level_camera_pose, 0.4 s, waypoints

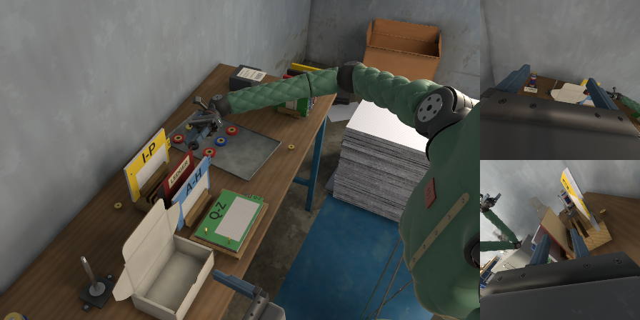R -172 966 1109, -42 3 -91, -82 41 39, 40. L -68 609 309, -85 7 53, 52 -12 85, 110. Base. Camera 1116, -1 69 72, 100 1 0
R457741527458503409418541539040 L483652327415507553552488585110 B500500500

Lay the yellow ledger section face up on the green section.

R440736533459500409409501541040
